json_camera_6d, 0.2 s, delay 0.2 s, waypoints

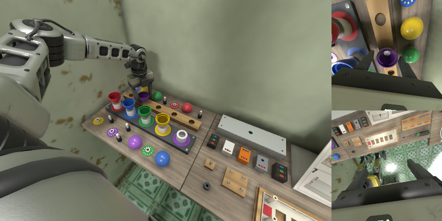R 378 114 32, 0 70 72, 84 39 -38, 110. L -114 -77 677, 0 70 71, 82 -40 40, 69. Base. Head 33 46. Camera 1314, 0 -70 -72
{"right": {"position": [0.378, 0.114, 0.032], "rotation": [0.547, -0.600, 0.584, 0.837, 0.392, -0.382], "gripper": 0.110}, "left": {"position": [-0.114, -0.077, 0.677], "rotation": [-0.567, -0.586, 0.579, 0.824, -0.403, 0.399], "gripper": 0.069}, "base": [0.000, 0.000, 0.000], "head": [0.578, 0.798]}

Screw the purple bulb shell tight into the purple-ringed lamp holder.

{"right": {"position": [0.378, 0.114, 0.033], "rotation": [0.547, -0.600, 0.584, 0.837, 0.392, -0.381], "gripper": 0.110}, "left": {"position": [-0.113, -0.077, 0.677], "rotation": [-0.555, -0.597, 0.580, 0.832, -0.398, 0.387], "gripper": 0.050}, "base": [-0.001, 0.000, 0.000], "head": [0.564, 0.796]}
